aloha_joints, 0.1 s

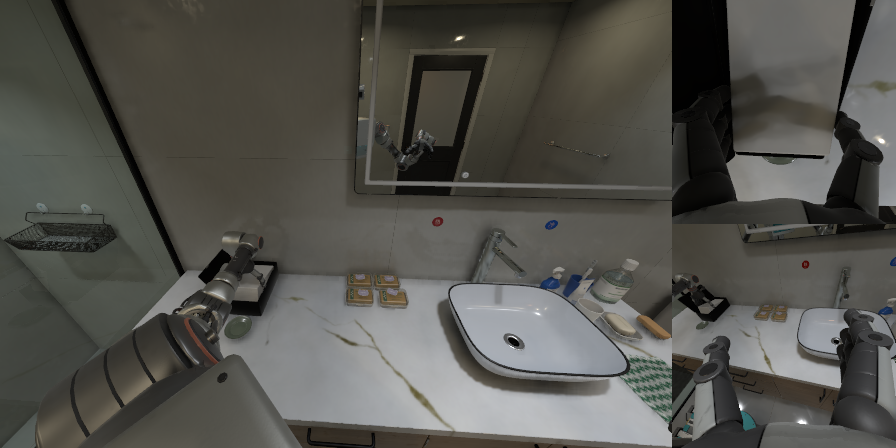R joints 20 36 4 120 -94 71 -114, 518 -195 489, 52 80 -29, 83 -55 -4, 126, tips 0 -75 145, 23 74 147, 0 74 147, -23 74 147. L joints 12 47 25 57 34 -88 89, 367 833 107, 6 6 -100, 63 -78 -1, 113, tips 0 66 145, 23 -65 147, 0 -64 147, -23 -64 147. Torso joints 860. Base. Head 44 30. Camera 115 62 816, 62 60 -50, 69 -72 0
[0.216, 0.825, 0.432, 0.996, 0.591, -1.537, 1.558, 0.90, 0.000, 0.066, 0.145, 0.023, -0.065, 0.147, 0.000, -0.064, 0.147, -0.023, -0.064, 0.147, 0.351, 0.637, 0.077, 2.097, -1.636, 1.234, -1.991, 1.00, 0.000, -0.075, 0.145, 0.023, 0.074, 0.147, 0.000, 0.074, 0.147, -0.023, 0.074, 0.147, 0.860, 0.000, 0.000, 0.000, 0.766, 0.523]

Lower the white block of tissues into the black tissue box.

[0.211, 0.825, 0.444, 1.009, 0.595, -1.547, 1.558, 1.00, 0.000, 0.073, 0.145, 0.023, -0.072, 0.147, 0.000, -0.072, 0.147, -0.023, -0.072, 0.147, 0.350, 0.637, 0.078, 2.098, -1.636, 1.234, -1.991, 1.00, 0.000, -0.075, 0.145, 0.023, 0.074, 0.147, 0.000, 0.074, 0.147, -0.023, 0.074, 0.147, 0.860, 0.000, 0.000, 0.000, 0.764, 0.523]
